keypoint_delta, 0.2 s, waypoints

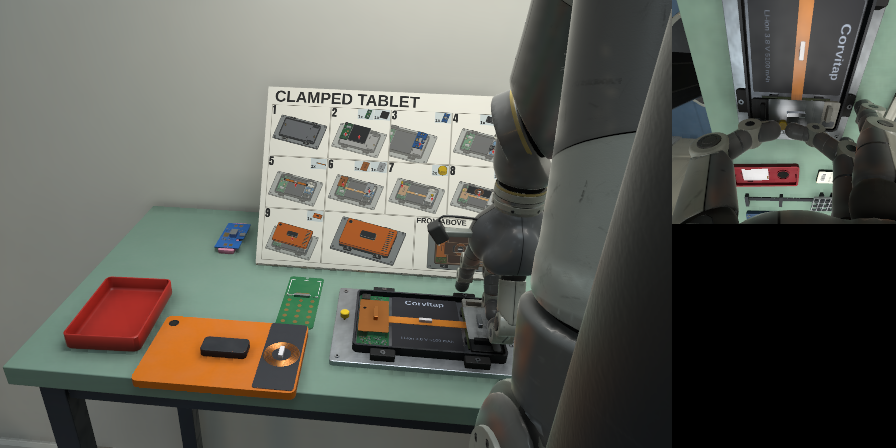R 222 442 578, 0 100 1, 9 -1 100, 5, tips 0 -16 159, 30 100 175, 0 12 161, -30 96 176. Base. Camera 476, 1 46 89, 100 -2 0

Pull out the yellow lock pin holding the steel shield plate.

R500497500500499505500499496t500509494i500500500m500486491r500500500 B500500500
